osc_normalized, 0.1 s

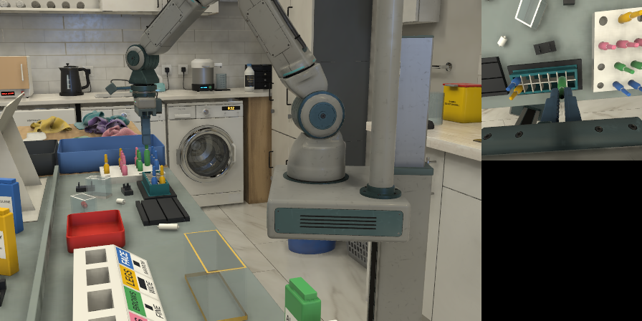R 524 -90 139, 0 -1 -100, 40 -92 1, 8. Base. Camera 110 1258 381, 11 -97 -21, -99 -11 -1

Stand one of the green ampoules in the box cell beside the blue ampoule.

[-0.060, 0.112, -0.012, 0.000, 0.000, 0.000, 0.88, 0.000, 0.000, 0.000]
